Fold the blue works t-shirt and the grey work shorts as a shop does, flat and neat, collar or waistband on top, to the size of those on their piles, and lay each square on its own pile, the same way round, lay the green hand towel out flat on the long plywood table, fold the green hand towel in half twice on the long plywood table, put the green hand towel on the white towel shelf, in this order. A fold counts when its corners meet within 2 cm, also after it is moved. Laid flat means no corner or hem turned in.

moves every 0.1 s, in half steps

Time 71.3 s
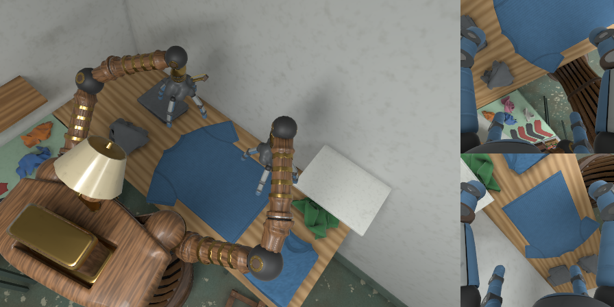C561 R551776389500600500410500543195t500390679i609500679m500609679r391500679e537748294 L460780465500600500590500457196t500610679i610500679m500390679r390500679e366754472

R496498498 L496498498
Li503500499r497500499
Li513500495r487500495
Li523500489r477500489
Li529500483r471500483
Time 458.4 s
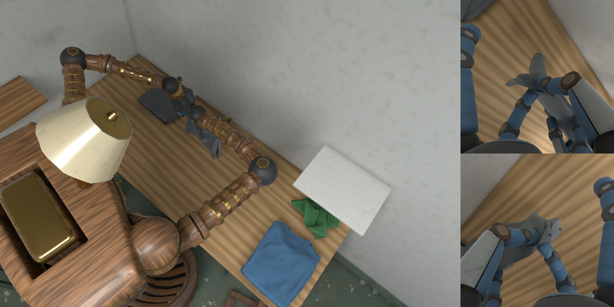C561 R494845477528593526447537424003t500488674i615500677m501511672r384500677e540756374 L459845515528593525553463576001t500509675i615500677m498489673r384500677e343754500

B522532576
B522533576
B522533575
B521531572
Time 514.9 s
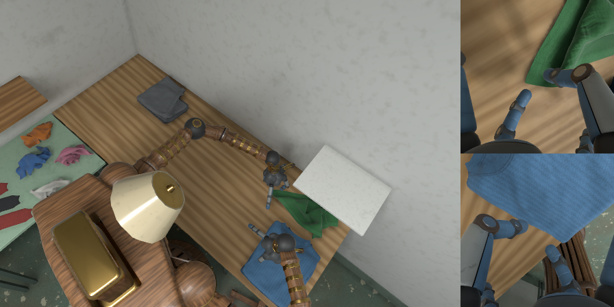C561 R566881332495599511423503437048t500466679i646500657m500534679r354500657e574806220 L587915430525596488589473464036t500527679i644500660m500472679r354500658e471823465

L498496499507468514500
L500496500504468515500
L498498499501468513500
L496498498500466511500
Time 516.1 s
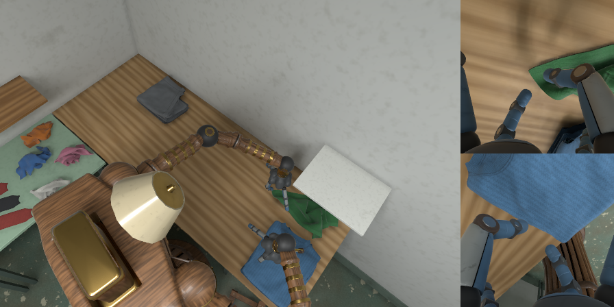C561 R565881332495599511423503437048t500466679i646500657m500534679r354500657e574806220 L587915430501600500594499533036t500527679i644500660m500472679r354500658e486819451

L497498501499494502500
hold
L496498500500500500500
hold
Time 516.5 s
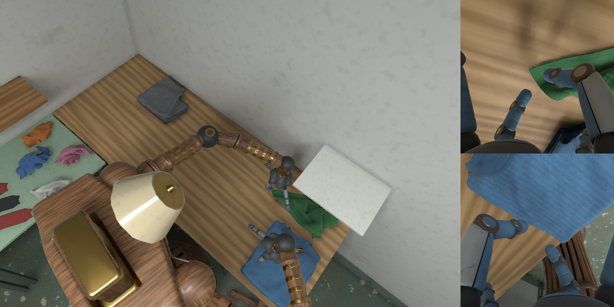C561 R565881332495599511423503437048t500466679i646500657m500534679r354500657e574806220 L587915430500600499593500536036t500527679i644500659m500472679r354500658e487819451

hold
L497498497
L497500492501498498500
L496504485
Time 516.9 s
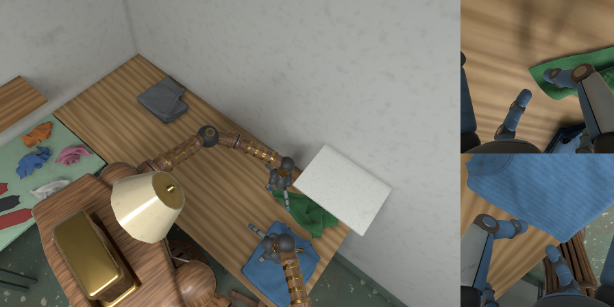C561 R565881332495599511423503437048t500466679i646500657m500534679r354500657e574806220 L587915429501600500593500536036t500527679i644500659m500472679r354500658e487819451

L495506481501496498500
L495510476501494498500
L494514473502494496500
L494518478502494496500
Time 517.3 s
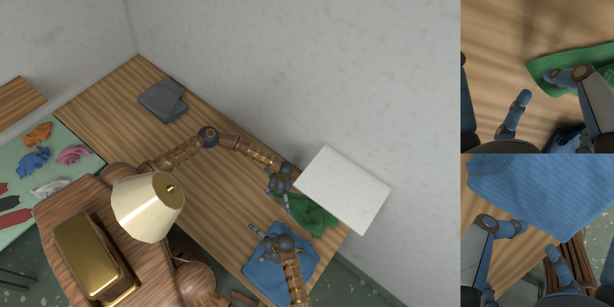C561 R565881332495599511423503437048t500466679i646500657m500534679r354500657e574806220 L587918424502600501592498540036t500527679i644500660m500472679r354500658e487819450

L496520483502496496500
L498524490499498497500
L498526495498498499500
L498524499
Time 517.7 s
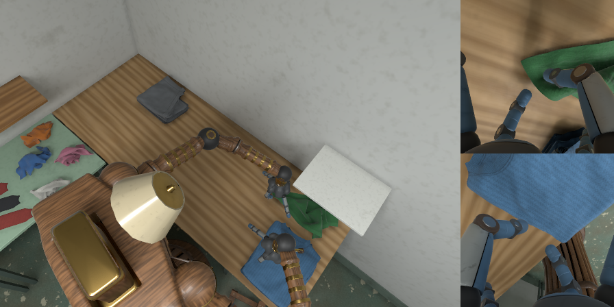C561 R565881332495599511423503437048t500466679i646500657m500534679r354500657e574806220 L587923421503600501591496542036t500527679i644500660m500472679r354500658e488822450

L498518499
L496512500
L496506500
L497502501
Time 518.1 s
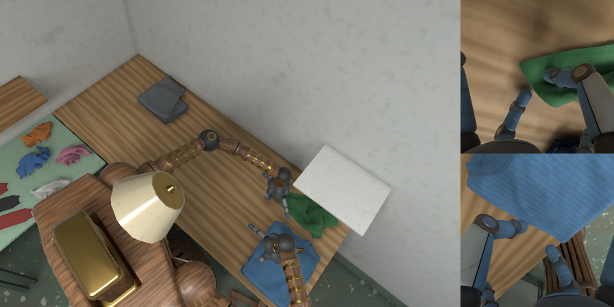C561 R565881332495599511423503437048t500466679i646500657m500534679r354500657e574806220 L587926421503600501591496542036t500527679i644500660m500472679r354500658e488824449

hold
hold
Lt500501500
hold
hold
L497500501
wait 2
Lt500498500i502500498m500504499
Lt500496500m500506499
